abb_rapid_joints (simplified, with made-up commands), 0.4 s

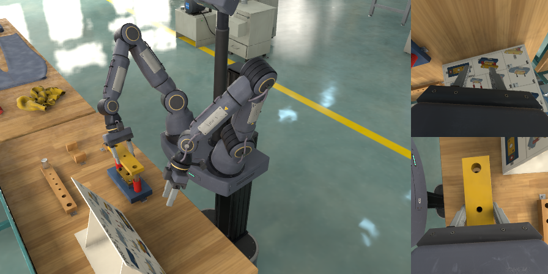R joints 24 21 27 122 -5 37 99, 376 -132 147, 3 45 -89, 100 -7 0, 56. L joints -21 8 -13 132 -51 26 24, 400 198 181, 42 0 -91, 37 91 17, 46. Torso joints 578. Base. Camera 911 948 1087, -55 -60 -58, -75 66 2
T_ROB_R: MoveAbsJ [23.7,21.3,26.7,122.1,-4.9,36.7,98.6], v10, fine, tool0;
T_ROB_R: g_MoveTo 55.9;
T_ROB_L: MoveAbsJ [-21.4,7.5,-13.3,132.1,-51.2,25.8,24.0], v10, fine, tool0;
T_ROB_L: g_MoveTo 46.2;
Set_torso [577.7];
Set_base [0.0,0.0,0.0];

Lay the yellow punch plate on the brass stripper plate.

T_ROB_R: MoveAbsJ [25.0,22.1,26.9,122.7,-3.8,35.4,97.1], v20, fine, tool0;
T_ROB_R: g_MoveTo 45.9;
T_ROB_L: MoveAbsJ [-21.4,7.6,-13.4,132.2,-51.4,25.6,24.1], v10, fine, tool0;
